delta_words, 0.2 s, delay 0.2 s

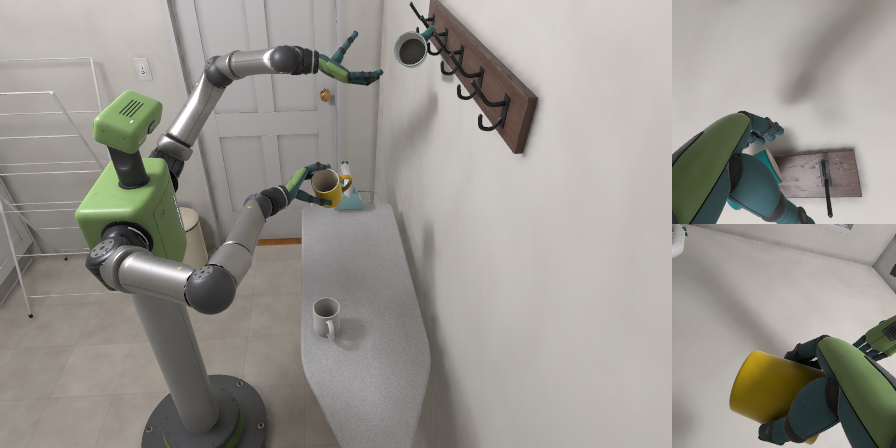R -33 717 1080, 93 32 15, 0 -43 90, 70, tips 15 5 126, 21 90 127, 5 89 125, -12 90 122, -28 94 108. L 77 398 1257, 83 -43 35, -54 -78 32, 96, tips 15 12 123, 21 -105 124, 4 -106 125, -13 -107 121, -28 -104 102. Camera 1983, -1 62 79, 100 1 0

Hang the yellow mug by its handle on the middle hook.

R right 22 up 97 near 19 tipaway 8 ccw 3 tipright 4 close 15t496538495i499485500m499486498r501497500l502498501 L right 0t500500500i500500500m500500499r500501500l500501501
